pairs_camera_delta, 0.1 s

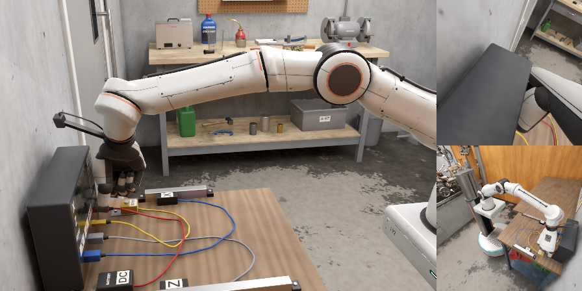R -269 153 921, -18 98 8, -12 -11 99, 0, tips 21 55 154, 27 80 158, 9 64 89, -14 61 80, -31 59 73. Base. Camera 547, 0 -92 -40

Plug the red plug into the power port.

position x=-3 y=+1 z=-2 rotation rx=+0.1 ry=-0.3 rz=-0.1 thumb thumb_x=+7 thumb_y=+19 thumb_z=-10 index index_x=+3 index_y=-19 index_z=-12 middle middle_x=+0 middle_y=-1 middle_z=+0 ring ring_x=+0 ring_y=+0 ring_z=+0 little little_x=+1 little_y=+0 little_z=+0
